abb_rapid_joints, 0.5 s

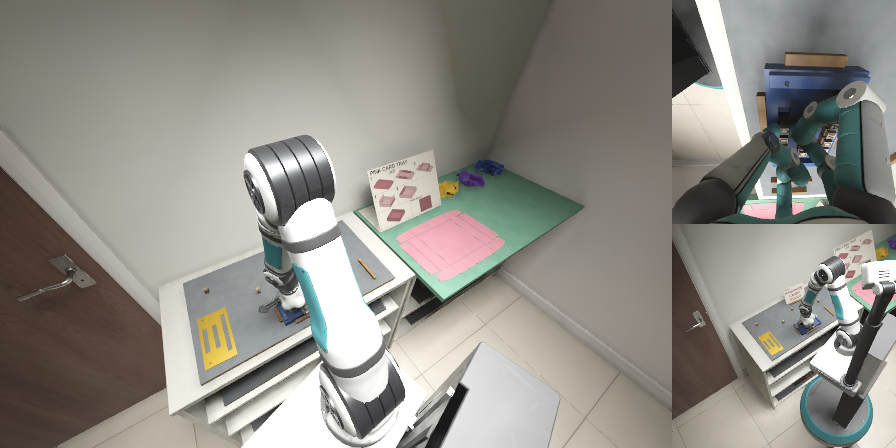R joints 12 25 137 -30 18 84, 402 -113 53, 1 -16 -99, 39 -91 15, 29, tips 0 28 100, 25 -8 109, 8 9 146, -16 22 108, -10 -5 145. Torso joints 721. Base. Camera 0 126 854, 51 -53 -67, -72 -69 0
MoveAbsJ [12.0,24.6,137.0,-30.4,18.4,84.0], vmax, fine, tool0;
g_MoveTo 28.9;
Set_thumb [0.0,28.0,99.6];
Set_index [25.2,-8.4,108.8];
Set_middle [8.4,8.8,146.2];
Set_ring [-15.6,22.2,108.4];
Set_little [-9.7,-4.9,145.4];
Set_torso [721.3];
Set_base [0.0,0.0,0.0];

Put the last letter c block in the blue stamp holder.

g_MoveTo 33.0;
Set_thumb [0.0,27.9,99.6];
Set_index [25.5,-7.8,109.4];
Set_middle [12.5,13.8,146.2];
Set_ring [-16.0,21.9,108.8];
Set_little [-15.7,-6.9,145.4];
Set_base [0.0,0.1,0.0];
